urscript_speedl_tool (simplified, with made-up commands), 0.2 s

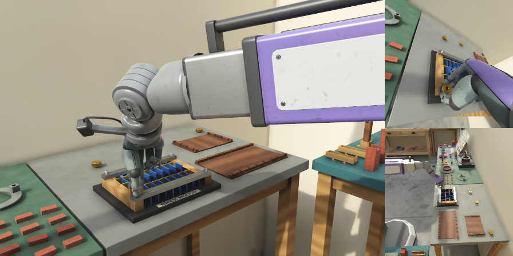R -112 281 583, -1 100 -1, -19 1 98, 18, tips 15 31 122, 24 63 123, 6 64 123, -8 28 65, -17 31 57. Base. Camera 337, 0 27 96, 100 1 0

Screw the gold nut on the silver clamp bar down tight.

speedl(in_tool([0.000, 0.000, -0.004, 0.00, 0.00, 1.98]), a=5)
rq_move(246)
set_thumb([0.000, 0.000, 0.000])
set_index([0.000, 0.000, 0.000])
set_middle([0.000, 0.000, 0.000])
set_ring([0.000, 0.000, 0.000])
set_little([0.000, 0.000, 0.000])
set_base([0.000, 0.000, 0.00])
